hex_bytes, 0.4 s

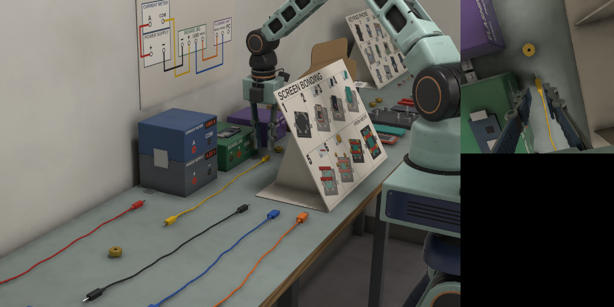R 94 603 1773, 3 100 6, 87 0 -50, 27. Base. Camera 659, 0 34 94, 100 0 0

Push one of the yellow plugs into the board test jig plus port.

7F880E83D800800800CDE800800800
